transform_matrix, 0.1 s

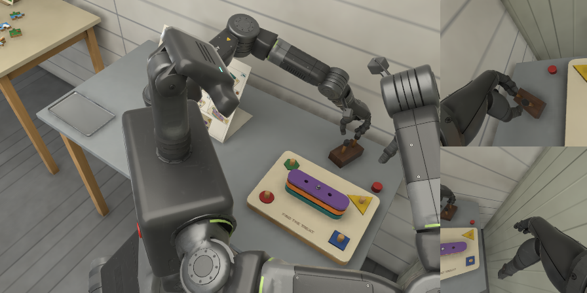R 455 -112 459, 0 0 -100, 100 0 0, 96, tips 15 -12 123, 21 106 124, 4 106 125, -13 107 122, -28 104 102. L 602 203 152, 0 0 -100, -98 22 0, 32, tips 15 -23 124, 24 -70 125, 6 -71 125, -10 -40 66, -22 -39 60. Base. Camera -47 -445 1010, 19 62 -76, 96 -28 1
right matrix: 0.001 1.000 0.000 0.455 1.000 -0.001 0.003 -0.112 0.003 0.000 -1.000 0.459; gripper: 0.096; thumb: 0.015 -0.012 0.123; index: 0.021 0.106 0.124; middle: 0.004 0.106 0.125; ring: -0.013 0.107 0.122; little: -0.028 0.104 0.102
left matrix: -0.219 -0.976 0.001 0.602 -0.976 0.219 0.002 0.203 -0.002 -0.001 -1.000 0.152; gripper: 0.032; thumb: 0.015 -0.023 0.124; index: 0.024 -0.070 0.125; middle: 0.006 -0.071 0.125; ring: -0.010 -0.040 0.066; little: -0.022 -0.039 0.060
base: 0.000 0.000 0.000

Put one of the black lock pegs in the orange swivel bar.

right matrix: 0.001 1.000 0.000 0.456 1.000 -0.001 0.003 -0.112 0.003 0.000 -1.000 0.459
left matrix: -0.218 -0.976 0.002 0.603 -0.976 0.218 0.001 0.204 -0.002 -0.001 -1.000 0.121; thumb: 0.015 -0.023 0.125; index: 0.023 -0.070 0.126
